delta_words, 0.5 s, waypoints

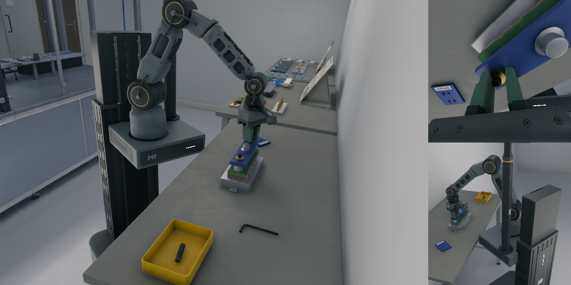R 153 406 971, 1 100 0, -76 0 -65, 20. Base. Camera 520, 2 41 91, 100 -6 0

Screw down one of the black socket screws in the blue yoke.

R right 13 up 1 away 5 tipaway 0 close 1 B500500497
